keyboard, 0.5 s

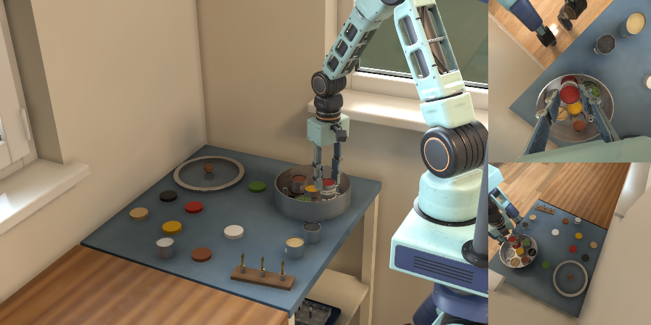R 182 886 1540, 0 100 -1, -84 -1 -54, 44. Base. Camera 990, -2 47 88, 100 5 0

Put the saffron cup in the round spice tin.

> d1 f24 w1 x6
